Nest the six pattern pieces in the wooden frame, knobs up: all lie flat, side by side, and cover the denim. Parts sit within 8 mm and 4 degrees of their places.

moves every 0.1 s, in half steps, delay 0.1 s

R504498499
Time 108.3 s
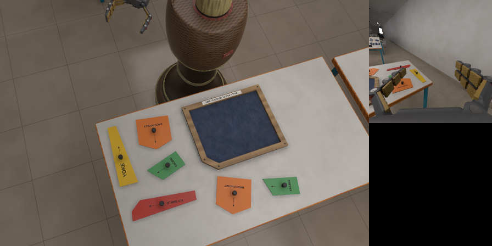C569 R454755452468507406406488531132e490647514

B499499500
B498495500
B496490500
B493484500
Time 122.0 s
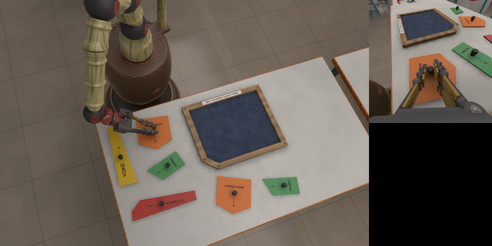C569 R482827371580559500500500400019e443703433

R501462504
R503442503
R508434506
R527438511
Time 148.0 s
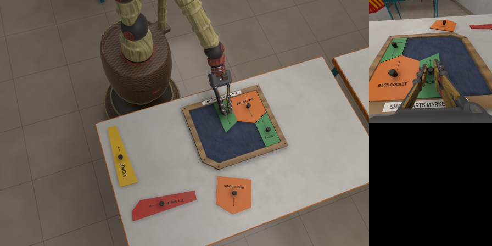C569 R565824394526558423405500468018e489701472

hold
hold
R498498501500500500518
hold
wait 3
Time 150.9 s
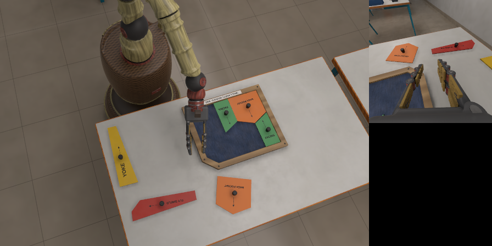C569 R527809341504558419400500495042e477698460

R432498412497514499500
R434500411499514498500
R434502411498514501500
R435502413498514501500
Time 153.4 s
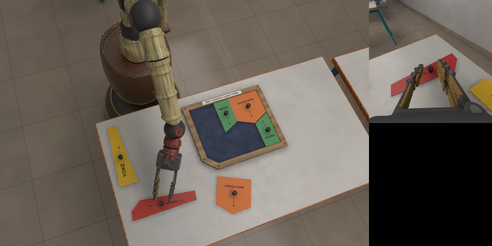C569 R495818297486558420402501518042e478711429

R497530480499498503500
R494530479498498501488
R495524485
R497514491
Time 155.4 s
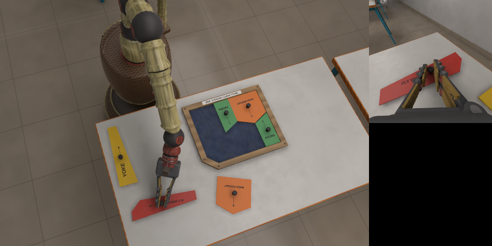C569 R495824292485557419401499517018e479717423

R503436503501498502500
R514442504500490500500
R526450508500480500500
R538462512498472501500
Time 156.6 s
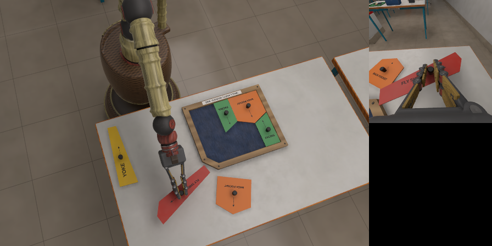C569 R514808300528557423406499466018e470720443

R540496547500462500500
R539494550500460500500
R538496554499460498500
R537496557499460498500
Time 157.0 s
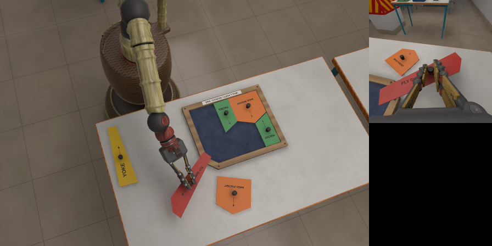C569 R522808310547558433419499441018e466734452

R535496562500460500500
R534496566500460500500
R534496571500460500500
R531496574500460500500
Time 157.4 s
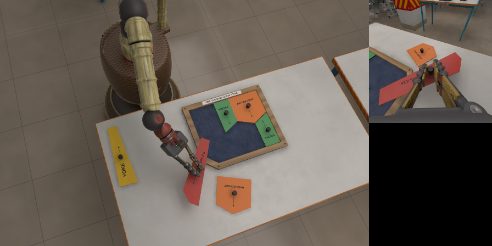C569 R530808323564557449439499421018e464737455

R528498579502460499500
R527498582502460499500
R526502586500458500500
R524504591500458500500
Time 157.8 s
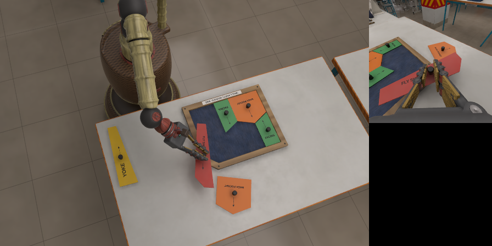C569 R536808339576558470463499407018e463735458

R523512594502460499500
R520518593502464499500
R517530577502470499500
R511534555502478499500
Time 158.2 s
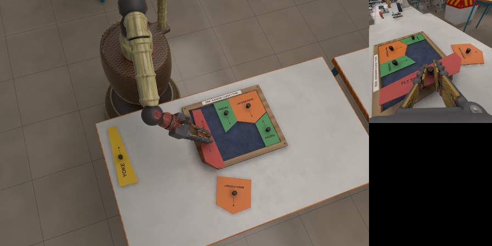C569 R540812358581558491490499401018e463734460

R504532530502488499500
R500524513
R499512504500498500500
hold
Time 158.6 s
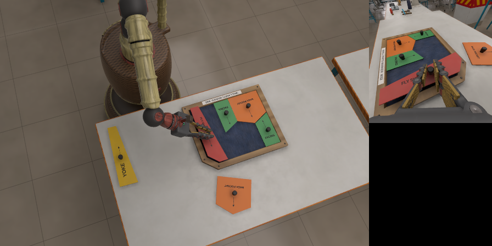C569 R542818364582557498497500400018e464735458

R498498501
hold
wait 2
R499508504497500499500
R500518506
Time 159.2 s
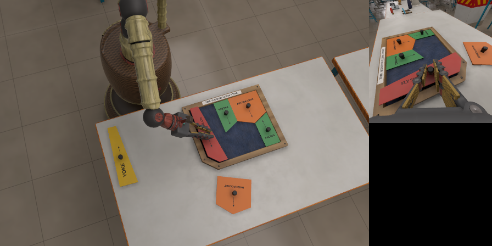C569 R542819363582558498498500400018e464735458

R499520504
R499514503
R498510501
R498506501
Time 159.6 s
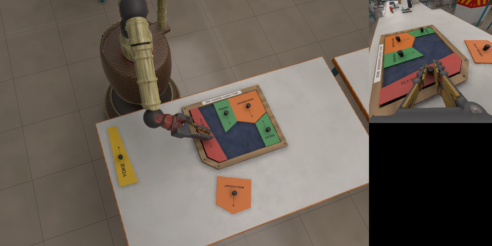C569 R542823364582557497498499400018e464735457

R496504501
R494502500
R494500500
R496500499
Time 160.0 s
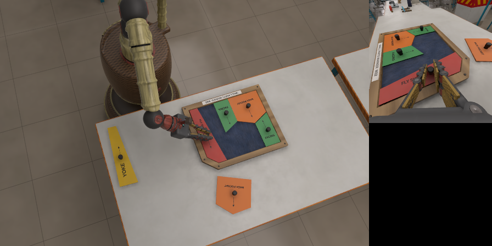C569 R541825364582557497498499400018e464736456

R498500501
hold
R498498501500500500500
hold
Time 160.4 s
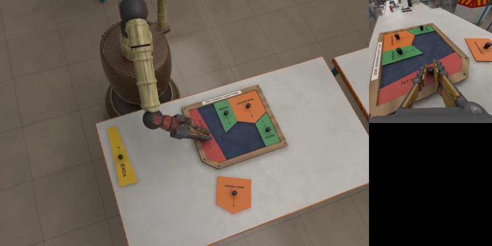C569 R541825364582557497498498400018e464736456

hold
R498498501500500500518
hold
hold
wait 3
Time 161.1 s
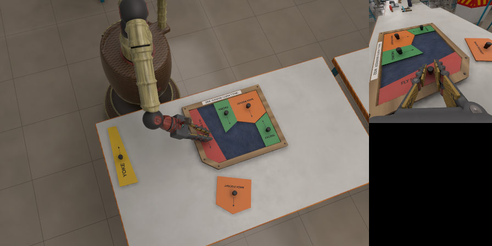C569 R541825364582557497498498400026e464736455

hold
hold
hold
hold
R499480503500500500506
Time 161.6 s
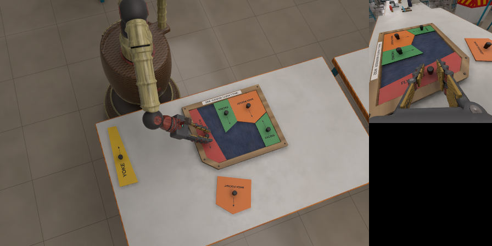C569 R541825364582557497498498400036e464736455

R500462500
R502448493
R505446483500498500500
R515448459500496500500
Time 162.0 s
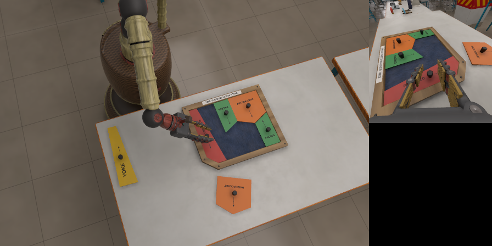C569 R541818363582557497498498400042e464734457

R523456434500494500500
R529470415502492499500
R531480408502492499500
R532488406499492498500
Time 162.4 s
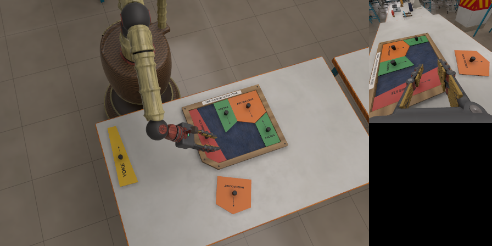C569 R547810348582557502503499400042e467733444

R534488405499494498500
R532492406499494498500
R533496408499494498500
R530502413497494499500
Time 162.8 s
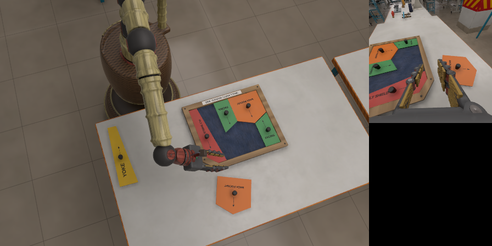C569 R554809327582557508510500400042e473740423

R528504418497494499500
R526508425499494498500
R526514429499496498500
R522520437499498498500
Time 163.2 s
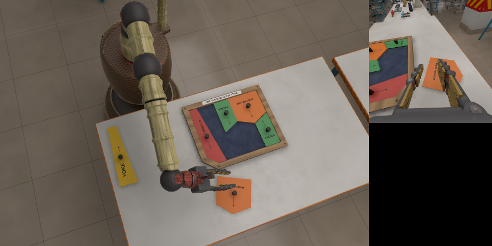C569 R560811310581557513515501401042e478752404

R515522454499498498500
R510524473
R507518489
R504508499
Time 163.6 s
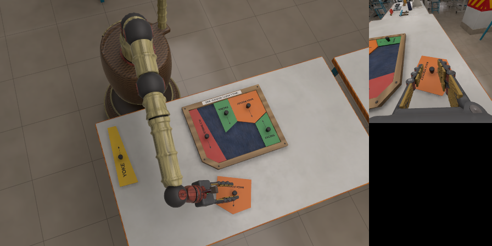C569 R563817300581557515517501402042e481764392

R501500502497500499500
Re502504493
hold
hold
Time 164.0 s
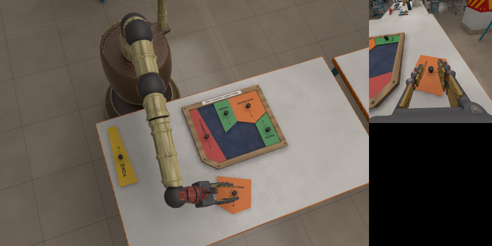C569 R563818300581557514517500402042e481765392

R508506506
R515516507
R524528508
R524532506501500497488
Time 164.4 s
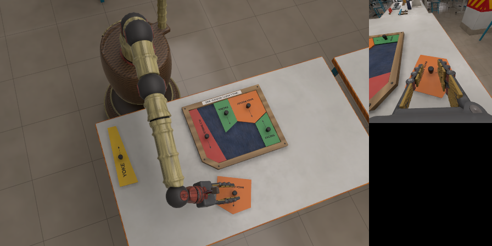C569 R565821301581557514517500402042e482765391

R519526506
R510514505500502500500
R504502505
Re507502489
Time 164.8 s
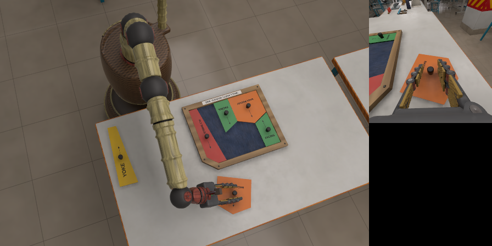C569 R569826301582556514517501401040e484769391

R499498504
R501498504500500500470
hold
hold
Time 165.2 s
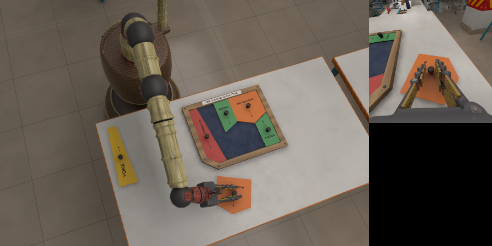C569 R569827301582556514517501401024e484768391

R499496503
hold
hold
hold
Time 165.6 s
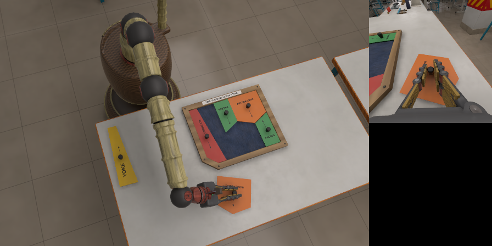C569 R569827301582556514517501401018e484768391

hold
hold
hold
R499478504
R499456504
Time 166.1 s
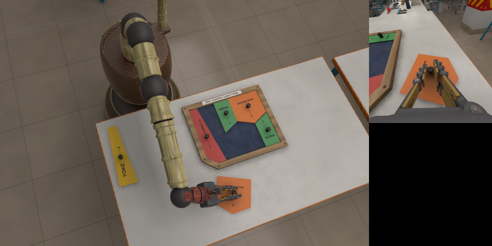C569 R569827301582556514517501401018e484768391

R499436504
R500432506498502501500
R502440512500510500500
R505450520500518500500
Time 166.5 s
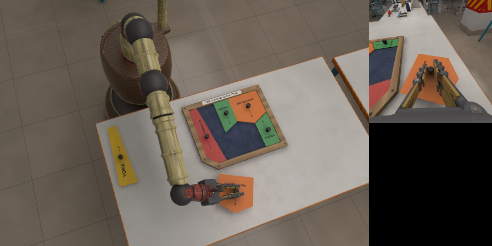C569 R569815301582556513515500401018e484762393

R508462527500526500500
R507470531500532500500
R506480536500538500500
R506486536501538502500
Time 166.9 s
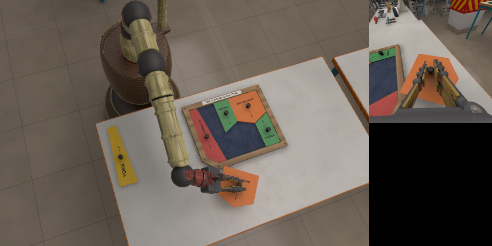C569 R570809307583556496495500400018e482747405

R507492538501538502500
R508494535501538502500
R508496535500538500500
R508494535500538500500
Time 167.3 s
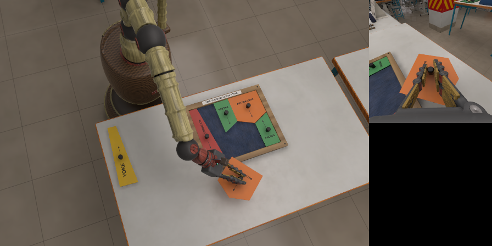C569 R572808314578556472466500406018e481735424

R509496537500538500500
R508496535501538502500
R508498535501538502500
R508496533502538499500
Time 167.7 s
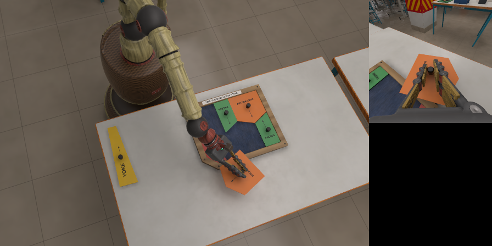C569 R574808321567556451441500419018e482729438

R508496533502540499500
R508496533500540500500
R508496535500538500500
R508496533500538500500
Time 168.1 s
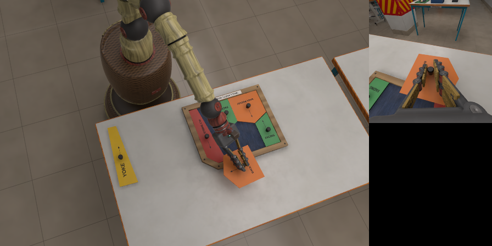C569 R576808328550556434421500439018e485721447

R509496531500538500500e544466504
R510498533500538500500
R510498533502538499500
R508496533502540499500
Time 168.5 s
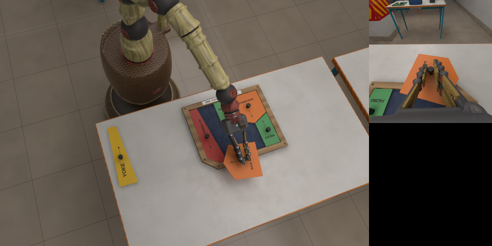C569 R578807335530556423407500463018e492713450

R509498531500540500500
R509498531500538500500
R511498530500538500500
R511496530500538500500
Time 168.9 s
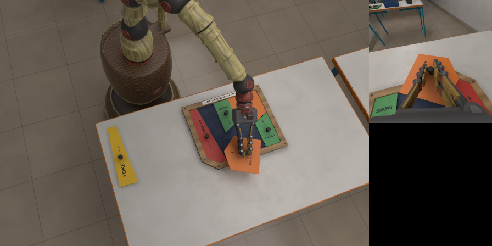C569 R580808342507556418400500491018e502713452

R511498532502540499500
R511498530502540499500
R510496528500538500500
R510496528500538500500
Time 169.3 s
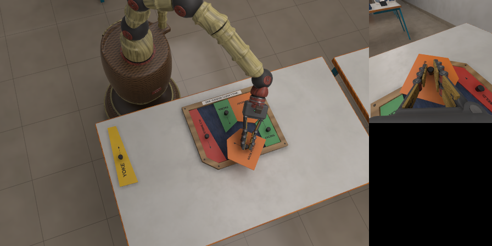C569 R582808348483557419402500520018e513717452

R511496530500538500500
R510498528500538500500
R510500528500538500500
R509500526500540500500
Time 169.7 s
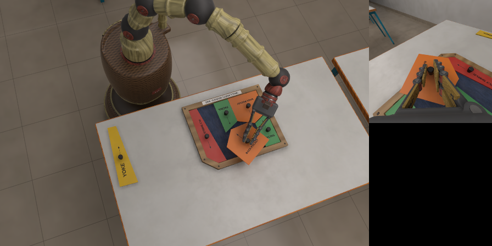C569 R584808355462557427411499546018e524724450

R509502526500540500500
R509504526497538499500
R508510527497536499500
R505518526500534500500
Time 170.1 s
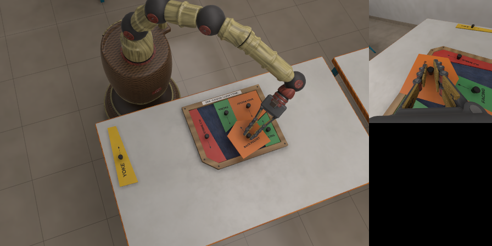C569 R587809361443557441428500570018e535734447

R503528520500530500500
R503534514500522500500
R498530507500512500500
R497522503
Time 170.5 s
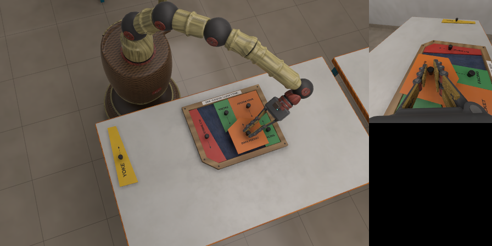C569 R588816365432557453443499582018e543746443

R496510501
R498504501
hold
hold
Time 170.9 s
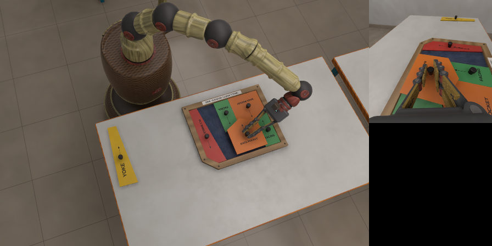C569 R588818365432557454443500582018e544748442

hold
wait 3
R494496500
hold
hold
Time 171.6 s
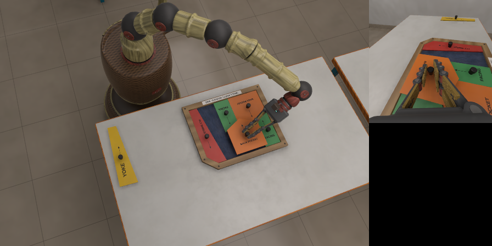C569 R588819365432557454443500582018e544748442

hold
R497500497498500501500
R494504494
R494506494499500503500
R494506496499500503500
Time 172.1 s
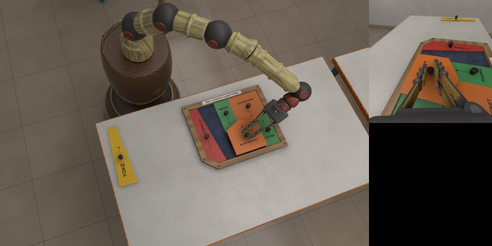C569 R588819364432556453443500582018e544749442

R497508499
R497508499
R496508501
R496506501
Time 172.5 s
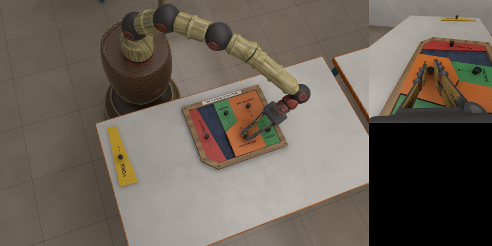C569 R587822363431555453443500582018e545751441

R499504503
R501502502
R499502503
R498500501
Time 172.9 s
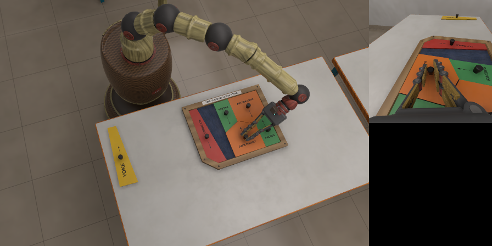C569 R588824364431555453443500582018e545752441

hold
hold
R496498501499500498518
hold
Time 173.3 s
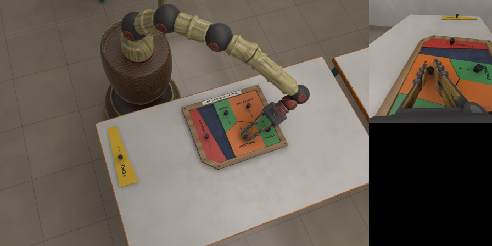C569 R588824364431555453443500582018e546752441

hold
hold
hold
hold
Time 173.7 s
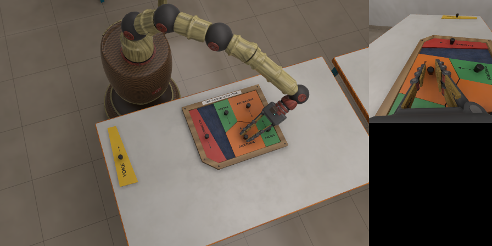C569 R588824364431555452443500582032e545752441

hold
hold
R498478501500500500506
R496458499
R482444498
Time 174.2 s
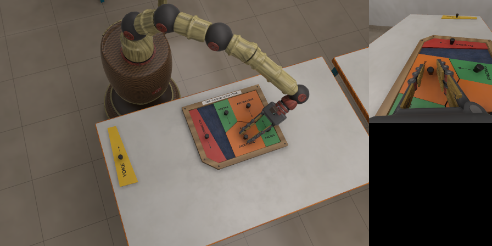C569 R588823364431555453443500582036e545751441

R464444496
R435450491502502499500
R411460487
R394472483
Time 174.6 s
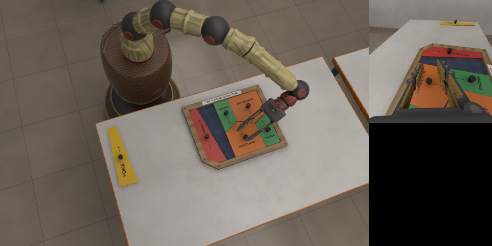C569 R581813363431555453443500582042e539741442

R390480484500502500500
R390488484502504499500
R390492484
R388494483
